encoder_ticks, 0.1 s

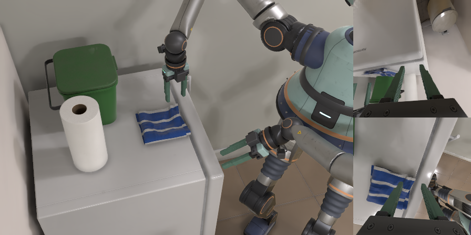R joints 13 120 -43 121 -74 54 123, 265 -467 74, 0 1 -100, -93 38 0, 50. L joints 80 -2 -111 108 18 -61 88, 359 -188 45, 52 -60 -62, 76 66 0, 40. Torso joints 350. Camera 1081 198 1113, -53 -42 -74, -64 77 1
2198,3415,1564,3421,1207,2657,3444,50,2954,2025,781,3279,2252,1354,3053,40,350

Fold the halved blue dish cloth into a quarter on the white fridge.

2211,3426,1560,3431,1216,2662,3417,50,2954,2025,781,3279,2252,1354,3053,40,350
